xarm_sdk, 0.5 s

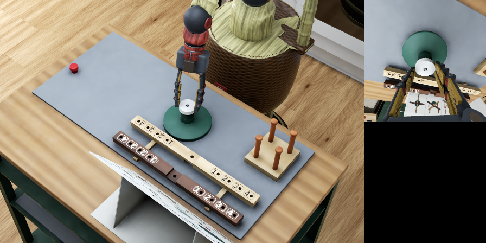R 531 105 976, 32 14 -94, -39 92 0, 51. Camera 1472 869 2346, -49 -41 -77, -64 77 0
arm.set_servo_cartesian([531.4, 105.5, 975.6, 179.8, 20.1, -157.3])
arm.set_gripper_position(330)

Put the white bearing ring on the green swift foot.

arm.set_servo_cartesian([531.2, 105.4, 961.7, 179.8, 20.1, -157.2])
arm.set_gripper_position(268)
